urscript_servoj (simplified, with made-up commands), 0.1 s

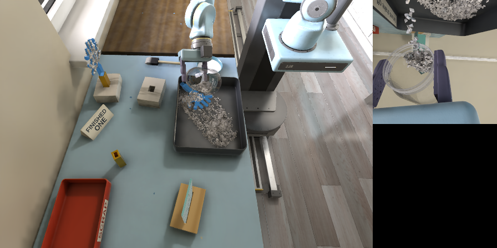R joints 115 76 82 108 -64 33 -55, 389 -445 116, 79 7 -61, -27 93 -24, 61. Torso joints 486. Base. Camera 865 -498 614, -51 0 -86, -2 100 1
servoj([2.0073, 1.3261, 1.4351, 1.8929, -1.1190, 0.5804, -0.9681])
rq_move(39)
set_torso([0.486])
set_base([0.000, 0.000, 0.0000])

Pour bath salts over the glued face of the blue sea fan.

servoj([2.0373, 1.3120, 1.4317, 1.9440, -1.1205, 0.5538, -0.9447])
rq_move(72)
